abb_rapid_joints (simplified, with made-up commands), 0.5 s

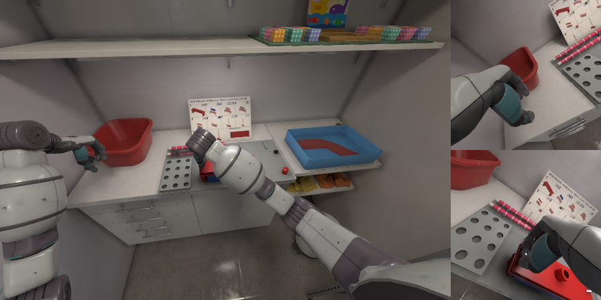R joints 45 15 -46 109 11 -98 49, 646 37 997, 0 0 -100, 100 -1 0, 19, tips 21 37 153, 30 76 154, 6 76 155. L joints 29 29 15 113 33 -102 -2, 616 459 1092, -1 0 -100, -100 1 1, 43, tips 21 -26 153, 30 -89 155, 6 -90 154. Torso joints 565. Base. Head -8 42. Camera 115 -12 1552, 74 -10 -67, -14 -99 0
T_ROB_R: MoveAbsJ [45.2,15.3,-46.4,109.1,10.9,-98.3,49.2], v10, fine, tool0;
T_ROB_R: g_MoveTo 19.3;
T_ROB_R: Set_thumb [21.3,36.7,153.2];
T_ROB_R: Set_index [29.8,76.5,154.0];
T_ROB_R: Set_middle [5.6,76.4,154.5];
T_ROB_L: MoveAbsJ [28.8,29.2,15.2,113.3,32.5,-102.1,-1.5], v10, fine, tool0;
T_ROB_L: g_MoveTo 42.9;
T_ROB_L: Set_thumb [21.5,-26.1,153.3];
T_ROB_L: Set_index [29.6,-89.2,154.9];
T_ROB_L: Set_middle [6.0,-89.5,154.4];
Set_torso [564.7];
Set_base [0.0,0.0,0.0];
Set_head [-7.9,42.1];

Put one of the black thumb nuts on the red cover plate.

T_ROB_R: MoveAbsJ [45.2,15.3,-46.4,109.0,10.9,-98.3,49.2], v10, fine, tool0;
T_ROB_R: g_MoveTo 23.5;
T_ROB_R: Set_thumb [21.5,33.9,153.4];
T_ROB_R: Set_index [29.5,78.6,154.3];
T_ROB_R: Set_middle [5.9,78.5,154.8];
T_ROB_L: g_MoveTo 44.3;
T_ROB_L: Set_thumb [21.5,-25.1,153.3];
T_ROB_L: Set_index [29.6,-89.4,155.0];
T_ROB_L: Set_middle [6.0,-90.5,154.4];
Set_base [-0.1,0.0,0.0];
